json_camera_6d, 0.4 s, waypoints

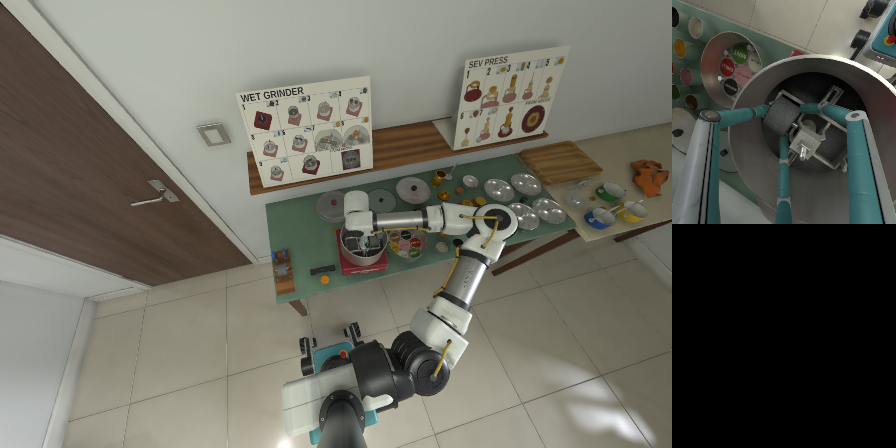R 154 65 962, 31 43 85, -94 26 21, 52, tips 0 -30 199, 29 17 199, -29 17 199. Base. Camera 1014, 0 -49 -87
{"arm": {"position": [0.154, 0.065, 0.962], "rotation": [0.126, 0.864, -0.487, -0.943, 0.257, 0.212], "gripper": 0.052, "thumb": [0.000, -0.030, 0.199], "index": [0.029, 0.017, 0.199], "middle": [-0.029, 0.017, 0.199]}, "base": [0.000, 0.000, 0.000]}

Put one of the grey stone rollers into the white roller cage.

{"arm": {"position": [0.154, 0.065, 0.962], "rotation": [0.126, 0.864, -0.487, -0.943, 0.257, 0.212], "gripper": 0.056, "thumb": [0.000, -0.031, 0.199], "index": [0.031, 0.018, 0.199], "middle": [-0.031, 0.018, 0.199]}, "base": [0.000, 0.000, 0.000]}
